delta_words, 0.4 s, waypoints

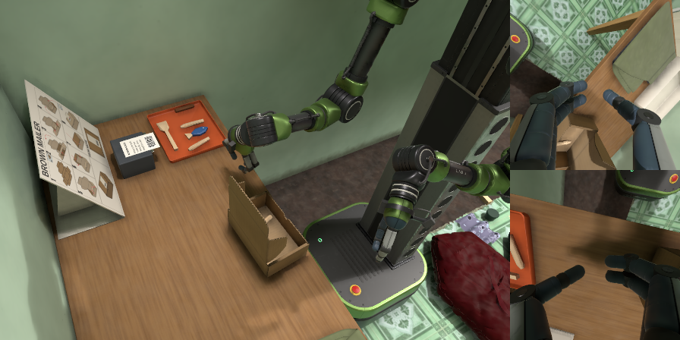R -6 932 829, -4 99 11, 70 11 -70, 25, tips 0 -22 130, 12 21 130, -12 21 131. L 349 842 474, -16 91 -39, -34 -42 -84, 23, tips 0 21 146, 12 -20 147, -12 -20 147. Base. Camera 1019, 4 76 65, 100 -5 0

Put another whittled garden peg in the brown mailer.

R left 122 down 20 away 131 tipnear 6 cw 1 tipright 2t500500500i500500500m500500500 L right 0 tipaway 0 open 1t500500500i500499500m500499500
